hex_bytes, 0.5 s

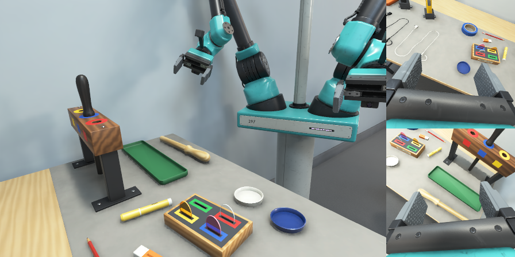R -17 87 862, -45 47 -76, -88 -39 27, 94. L 334 130 466, -58 36 -73, -78 0 62, 94. Camera 366, -2 32 95, 100 7 0

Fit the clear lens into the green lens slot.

93E7C49CC91E8037B423F800800800800800800000
